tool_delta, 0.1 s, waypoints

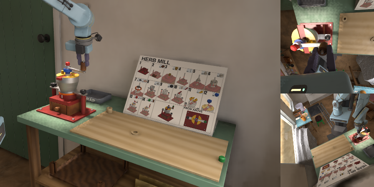R -218 186 963, 2 96 28, 96 6 -26, 22. Base. Camera 429, 2 30 95, 100 -7 0

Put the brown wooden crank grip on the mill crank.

R500500499500500500507 B500500500
